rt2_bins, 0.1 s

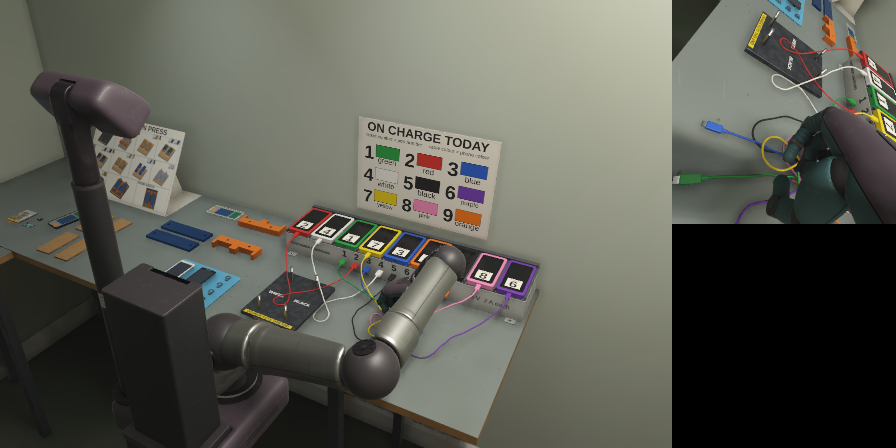R 406 -231 913, 2 -1 -100, 21 98 0, 6, tips 17 32 106, 18 62 108, 6 43 74, -10 40 66, -21 39 59. Base. Camera -622 -645 1802, 76 43 -49, 49 -87 0

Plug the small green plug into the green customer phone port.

0 122 127 126 127 127 149 238 128 128 128 128 128 128 128 128 128 128 128 128 128 128 128 128 128 128
